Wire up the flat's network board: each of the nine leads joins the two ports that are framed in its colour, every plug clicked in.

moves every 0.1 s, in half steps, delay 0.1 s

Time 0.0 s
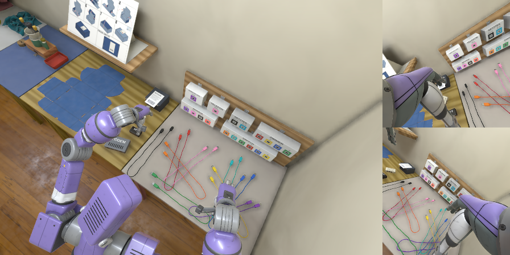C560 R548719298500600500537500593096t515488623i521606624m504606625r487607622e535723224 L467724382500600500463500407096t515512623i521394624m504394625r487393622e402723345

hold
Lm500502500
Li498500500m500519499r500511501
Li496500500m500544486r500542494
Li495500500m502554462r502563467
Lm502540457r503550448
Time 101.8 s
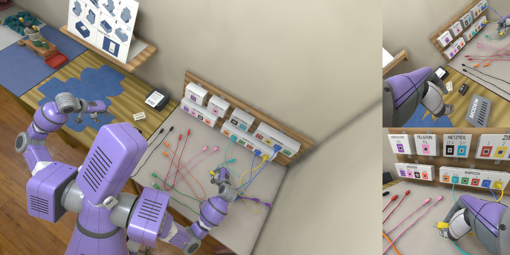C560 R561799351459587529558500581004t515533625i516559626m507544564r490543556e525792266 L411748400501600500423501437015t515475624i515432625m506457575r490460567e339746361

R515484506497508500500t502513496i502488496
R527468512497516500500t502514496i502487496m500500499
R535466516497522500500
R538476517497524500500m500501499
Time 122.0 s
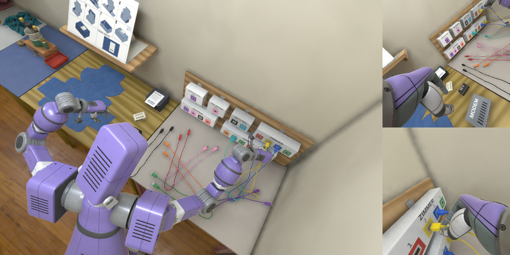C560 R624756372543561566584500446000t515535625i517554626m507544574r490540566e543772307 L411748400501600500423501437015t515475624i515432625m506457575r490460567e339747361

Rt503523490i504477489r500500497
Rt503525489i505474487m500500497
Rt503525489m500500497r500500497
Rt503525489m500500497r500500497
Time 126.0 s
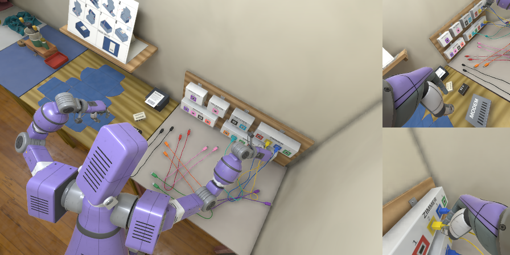C560 R624756375543562566584500445000t514538623i516557626m507544567r490541560e542771309 L411748400501600500423501436015t515475624i515432625m506457575r490460567e339747361

Rt500487501i498514499m500500505r500500505
Rt500495500r500500504
Rt500499500i500501500
Ri500498501
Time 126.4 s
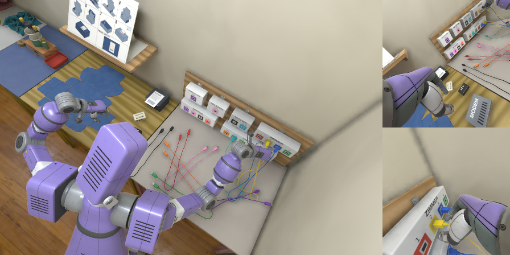C560 R623757376543561566584500446018t515524624i515571625m507544574r490540565e542771310 L411748400501600500423500436015t515475624i515432625m506457575r490460567e339747361

hold
R498498497i500498500
R486488488
R468474484501498502500
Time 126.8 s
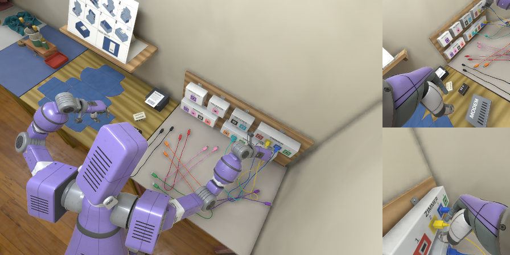C560 R623756375543561566584500446017t515525624i515569625m507544574r490540566e542772309 L411748400501600500423500437015t515475624i515432625m506457575r490460567e339747361

R440468497500494503500e496508495
R416470518499490506500e490508507
R405482536499488506500
R405492546499486506500
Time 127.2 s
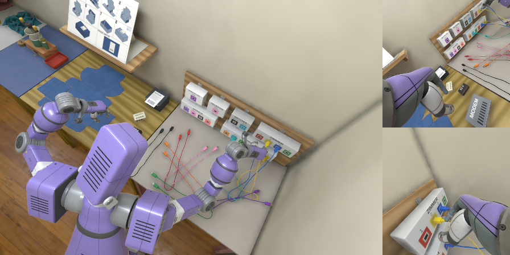C560 R610750376539562568586502449017t515525624i515569625m507544574r490540566e540774310 L411748400501600500423500437015t515475624i515432625m506457575r490460567e339747361

R404504552498486507500
R407510552498486507500
R404518552496488508500e469512528
R406522551496488508500
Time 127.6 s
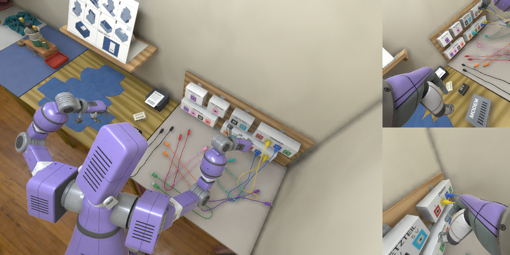C560 R590751386529564571591505458017t515525624i515569625m507544574r490540566e534776317 L411748400501600500423500437015t515475624i515432625m506457575r490460567e339747361

R406526548495488506500
R408530544495488506500
R408536541492488506500
R409538538492490506500e463514518
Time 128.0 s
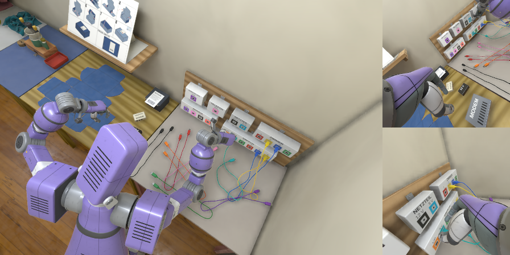C560 R569757396520568570593508465017t515525624i515569625m507544574r490540566e525780322 L411748400501600500423500437015t515475624i515432625m506457575r490460567e339747361

R409544536491492504500
R408548531491492504500
R410554527490492503500
R415558524490494500500
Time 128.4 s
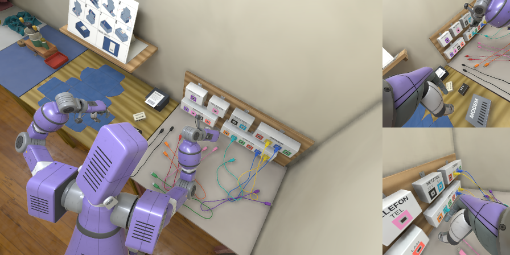C560 R550767403514573567595508470017t515525624i515569625m507544574r490540566e516783325 L411748400501600500423500437015t515475624i515432625m506457575r490460567e339747361

R417568520489494498500e459522498
R419572518489496498500e461522494
R428580514489498498500e460522490
R438584514489498496500e460522487
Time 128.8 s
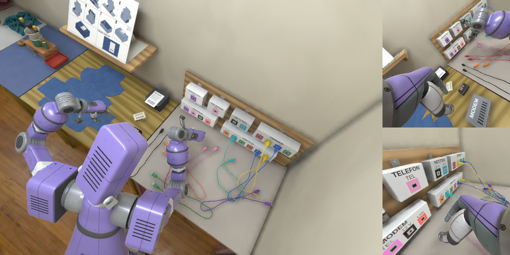C560 R533781407513578561596505473017t515525624i515569625m507544574r490540566e508788324 L411748400501600500423500437015t515475624i515432625m506457575r490460567e339746361

R454586515492498493500e469522486
R469578516496500495500e476516488
R485564516
R495544514499500498500
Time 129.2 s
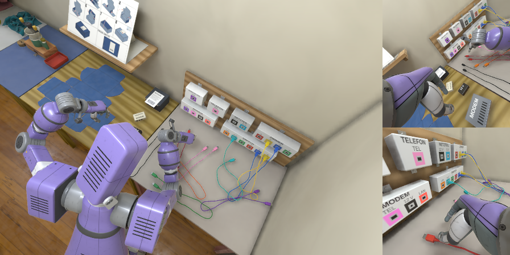C560 R524798410516580557596500473017t515525624i515569625m507544574r490540566e502791321 L411748400501600500423500437015t515475624i515432625m506457575r490460567e339746361

R499526508
hold
hold
hold
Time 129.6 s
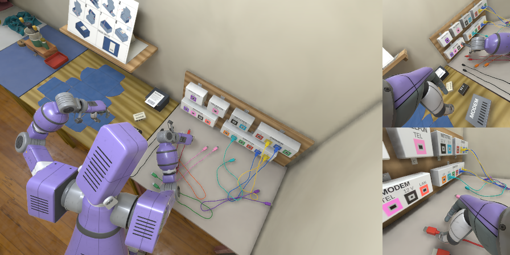C560 R524803411516581557596500473017t515525624i515569625m507544574r490540566e501792321 L411748400501600500423501437015t515475624i515432625m506457575r490460567e339746361

hold
R504506512501500502500
R506512525503498500500
R508522534504498499500
R506528535504498499500
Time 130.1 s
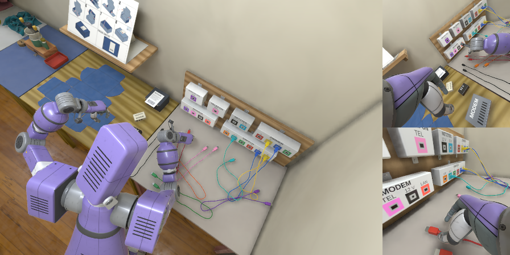C560 R525804414516580558596500474017t515525624i515569625m507544574r490540566e501791323 L411748400501600500423501437015t515475624i515432625m506457575r490460567e339746361

R504530529e511490512
R503524520e520488510
R504518512e516492505
R502512506
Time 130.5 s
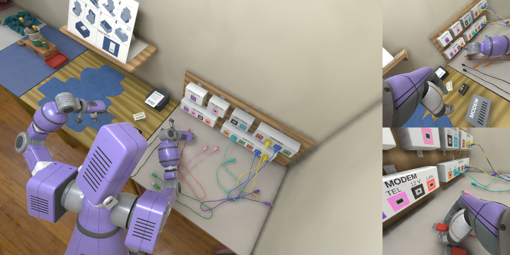C560 R526809420516579559597500474017t515525624i515569625m507544574r490540566e503789325 L411748400501600500423500437015t515475624i515432625m506457575r490460567e339747361

R501508502
Rt500501500i500499500
Rt500507499i501493499m500500499r500500499
Rt501513497i502487497m500500497r500500497
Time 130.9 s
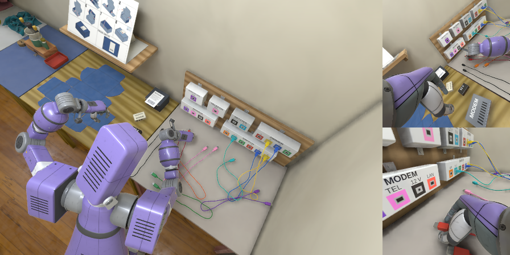C560 R526811420516579559597500474014t516526624i515567625m507544574r490540566e503788325 L411748400501600500423501437015t515475624i515432625m506457575r490460567e339747361

Rt501515496i502485496
Rt500512497i501490497m500500497r500500497
Rt499505499i500496499m500500497r500500497
Rt499501500i500500501m500500497r500500497
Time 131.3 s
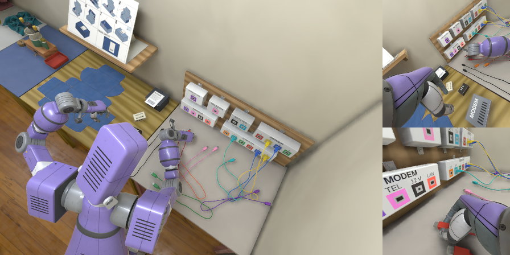C560 R526811420515579559597500474004t517533623i516560624m507544570r490541562e503789325 L411748400501600500423501437015t515475624i515432625m506457575r490460567e339747361

Rt499502500i501498500m500500497r500500497
Rt499505499i501496499m500500497r500501497
Rt499507498i500494498m500500497
Rt499508497i500493497m500500497r500501498
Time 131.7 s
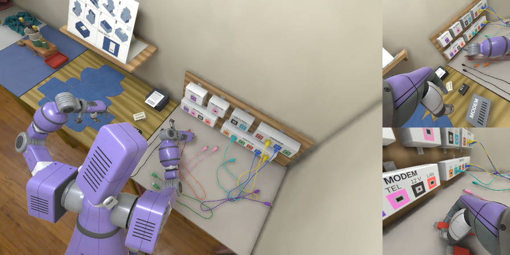C560 R526811420516579559597500474005t517533623i516560624m507544566r490541558e503789325 L411748400501600500423501437015t515475624i515432625m506457575r490460567e339747361

R500496500t500509497i501491497m500500497r500501498
R500488500t500510497m500501498
R500474500t500509498r500501499
R500462500t500504499i501496499
